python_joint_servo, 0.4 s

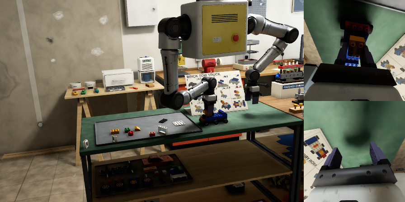R joints 18 82 -91 125 24 -46 -6, 140 -400 922, 0 0 -100, -98 19 0, 77. L joints 1 4 -71 105 2 -102 151, 159 -76 909, 0 0 -100, 98 -19 0, 36. Torso joints 565. Camera -1247 892 1436, 89 -37 -26, -40 -92 -6
right.servo_j([0.317, 1.429, -1.592, 2.185, 0.418, -0.800, -0.110])
right.gripper.move(0.077)
left.servo_j([0.016, 0.073, -1.243, 1.838, 0.040, -1.775, 2.634])
left.gripper.move(0.036)
torso.move(0.565)

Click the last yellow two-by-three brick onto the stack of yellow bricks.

right.servo_j([0.316, 1.428, -1.592, 2.187, 0.417, -0.802, -0.109])
left.servo_j([0.027, 0.154, -1.211, 2.005, 0.084, -1.871, 2.620])
